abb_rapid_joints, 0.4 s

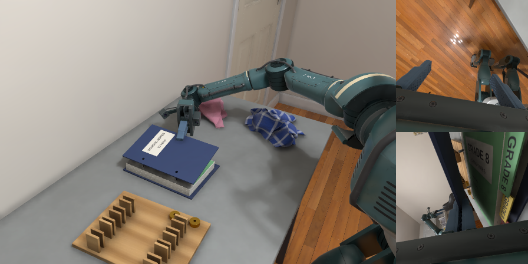R joints 73 71 -98 61 -2 84 -19, 477 -386 80, 21 96 -19, -11 -17 -98, 3. L joints 25 128 -2 116 133 -97 19, 273 390 295, 0 0 -100, 0 -100 0, 110. Torso joints 261. Base. Camera 531 490 645, -10 -85 -52, -99 8 7
T_ROB_R: MoveAbsJ [73.0,70.5,-98.0,60.9,-2.3,84.1,-18.8], vmax, fine, tool0;
T_ROB_R: g_MoveTo 3.4;
T_ROB_L: MoveAbsJ [25.1,127.6,-1.9,116.2,132.6,-96.5,19.5], vmax, fine, tool0;
T_ROB_L: g_MoveTo 110.0;
Set_torso [261.0];
Set_base [0.0,0.0,0.0];

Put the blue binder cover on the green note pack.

T_ROB_R: MoveAbsJ [70.5,69.6,-97.8,59.6,-0.6,84.2,-21.1], vmax, fine, tool0;
T_ROB_R: g_MoveTo 0.0;
